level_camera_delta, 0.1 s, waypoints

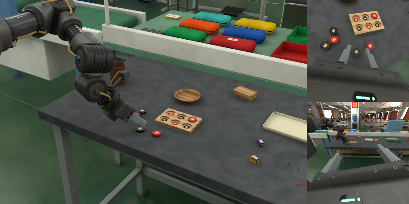R -280 318 247, 53 7 85, 83 -24 -50, 110. L -50 596 939, 59 73 35, 51 0 -86, 41. Camera 641, 0 50 87, 100 0 0

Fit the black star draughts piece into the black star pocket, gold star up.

R500500500 L501504501
